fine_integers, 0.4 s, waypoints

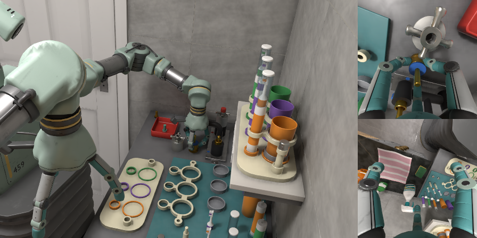R 361 -162 396, 0 0 -100, 0 100 0, 142, tips 0 -82 147, 71 41 147, -71 41 147. L 364 564 31, 0 0 -100, -87 49 0, 28, tips 0 22 146, 19 -11 146, -19 -11 146. Base. Camera 669 -507 841, -28 80 -53, 93 37 7
36061,-16211,39603,-31,-31376,4,14210,0,-8182,14668,7069,4081,14674,-7070,4080,14674,36403,56399,3076,-15788,27154,17,2773,0,2188,14596,1892,-1054,14638,-1924,-1077,14608,0,0,0

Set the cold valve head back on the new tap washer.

36023,-16232,39613,-27,-31388,-14,14210,0,-8180,14669,7068,4080,14675,-7068,4078,14675,37093,56464,7636,-17976,25785,9,1324,0,814,13991,-20,69,13561,-25,-20,13612,64,-56,-1
